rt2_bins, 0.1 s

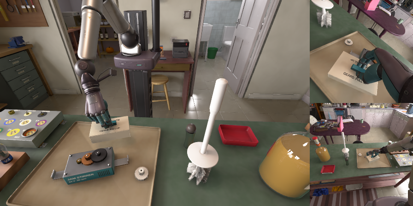R 628 101 127, -9 20 -98, 90 43 1, 10, tips 15 35 124, 23 60 125, 6 60 125, -10 43 56, -22 42 51. Base. Camera 1028 398 536, -80 -19 -57, -22 97 -2

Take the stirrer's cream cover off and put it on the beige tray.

0 128 128 120 128 128 128 255 128 128 128 128 128 128 128 128 128 128 128 128 128 128 128 128 128 128
